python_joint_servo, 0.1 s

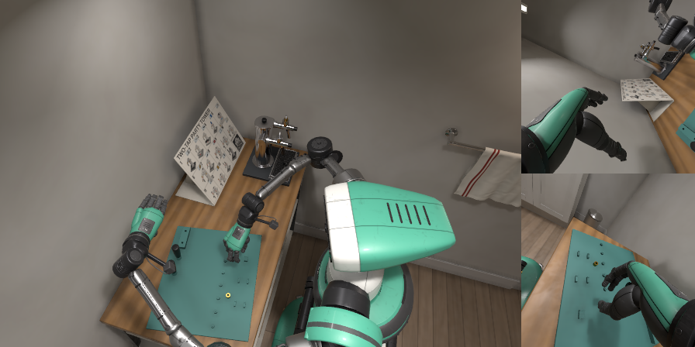R joints 80 58 -87 120 86 -48 -15, 411 -71 886, 0 1 -100, 29 96 1, 26, tips 15 26 125, 24 68 126, 6 67 125, -10 40 66, -22 39 59. L joints 89 30 -57 66 122 -60 -75, 642 29 1161, 42 -50 -76, 14 86 -49, 96, tips 15 12 123, 21 -106 124, 4 -106 125, -13 -107 122, -28 -104 102. Torso joints 249. Base. Camera 169 502 2084, 18 -62 -76, -95 -30 2
right.servo_j([1.392, 1.012, -1.511, 2.094, 1.493, -0.839, -0.256])
right.gripper.move(0.026)
right.move_thumb(0.015, 0.026, 0.125)
right.move_index(0.024, 0.068, 0.126)
right.move_middle(0.006, 0.067, 0.125)
right.move_ring(-0.010, 0.040, 0.066)
right.move_little(-0.022, 0.039, 0.059)
left.servo_j([1.552, 0.526, -0.998, 1.152, 2.121, -1.046, -1.317])
left.gripper.move(0.096)
left.move_thumb(0.015, 0.012, 0.123)
left.move_index(0.021, -0.106, 0.124)
left.move_middle(0.004, -0.106, 0.125)
left.move_ring(-0.013, -0.107, 0.122)
left.move_little(-0.028, -0.104, 0.102)
torso.move(0.249)
base.move(0.000, 0.000, 0.000)

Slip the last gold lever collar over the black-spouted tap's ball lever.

right.servo_j([1.358, 0.820, -1.530, 1.976, 1.469, -0.842, -0.315])
right.gripper.move(0.027)
right.move_thumb(0.015, 0.025, 0.125)
right.move_little(-0.021, 0.039, 0.059)
left.servo_j([1.550, 0.525, -0.997, 1.151, 2.122, -1.046, -1.319])
